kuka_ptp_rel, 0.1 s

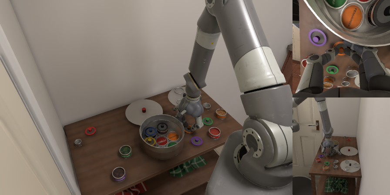R joints 44 46 0 121 -3 15 -33, 372 -302 33, 0 0 -100, 96 -27 0, 13, tips 0 -19 176, 30 15 177, 0 17 178, -30 124 157. Torso joints 918. Base. Camera 125 445 870, 42 -64 -64, -85 -52 -4

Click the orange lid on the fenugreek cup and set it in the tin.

PTP_REL {A1 -0.10, A2 -1.11, A3 -0.36, A4 0.27, A5 -0.29, A6 0.95, A7 -0.10}
GRIP(0.0)
SET_thumb({thumb_x 0.0, thumb_y 2.9, thumb_z -1.2})
SET_index({index_x 0.0, index_y -2.1, index_z -1.0})
SET_middle({middle_x 0.0, middle_y -2.5, middle_z -0.7})
SET_ring({ring_x 0.0, ring_y -1.4, ring_z 0.9})
